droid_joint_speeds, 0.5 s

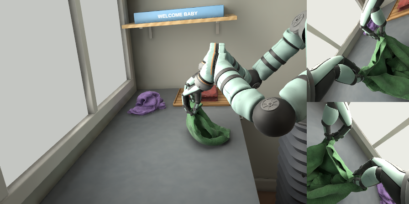R joints 43 17 -25 110 59 -121 71, 508 -70 929, 0 0 -100, 97 25 0, 0, tips 10 35 104, 19 44 106, 4 50 104. L joints 56 39 -46 110 69 -97 75, 508 70 929, 0 0 -100, -92 38 0, 0, tips 14 -35 105, 17 -46 105, 3 -38 106. Torso joints 250. Base. Camera 438 987 1290, 21 -92 -32, -98 -19 -9

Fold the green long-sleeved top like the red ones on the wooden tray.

[0.14, -0.02, -0.04, -0.55, -0.08, 0.37, -0.28, 1.00, 0.000, 0.000, 0.000, 0.000, 0.000, 0.000, 0.000, 0.000, 0.000, 0.07, -0.17, -0.06, -0.57, 0.01, 0.22, -0.37, 1.00, 0.000, 0.000, 0.000, 0.000, 0.000, 0.000, 0.000, 0.000, 0.000, 0.000, 0.000, 0.000, 0.000]
